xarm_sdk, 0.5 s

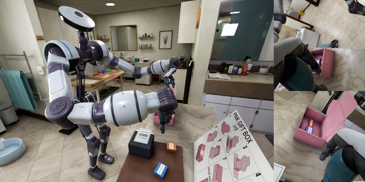R 767 -224 131, 0 1 -100, 10 100 1, 41, tips 21 15 153, 21 100 155, 8 54 93. L 736 308 179, 38 -30 -87, 63 78 0, 17, tips 21 -32 153, 23 -84 155, 9 -54 93. Base. Camera 835 -812 585, -34 86 -38, 93 36 -3
right.set_servo_cartesian([766.8, -224.5, 131.0, 179.6, 0.0, 174.4])
right.set_gripper_position(295)
right.move_thumb(21.5, 15.4, 153.1)
right.move_index(21.1, 100.1, 154.7)
right.move_middle(8.2, 54.2, 92.8)
left.set_servo_cartesian([736.0, 307.6, 179.2, 179.8, 29.0, 141.2])
left.set_gripper_position(121)
left.move_thumb(21.4, -31.6, 153.4)
left.move_index(23.2, -83.7, 154.6)
left.move_middle(8.8, -54.1, 92.7)
base.move(0.0, 0.0, 0.0)

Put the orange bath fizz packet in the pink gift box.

right.set_servo_cartesian([808.4, -258.0, 83.4, 179.9, 0.1, 188.6])
right.move_thumb(21.6, 15.3, 153.2)
right.move_index(21.0, 100.3, 154.7)
right.move_middle(8.2, 54.3, 92.9)
left.set_servo_cartesian([735.9, 307.7, 179.1, 179.9, 29.0, 141.2])
left.set_gripper_position(124)
left.move_thumb(21.6, -31.2, 153.4)
left.move_index(23.1, -83.1, 154.6)
left.move_middle(8.8, -54.3, 93.1)
base.move(-0.1, 0.2, 0.0)
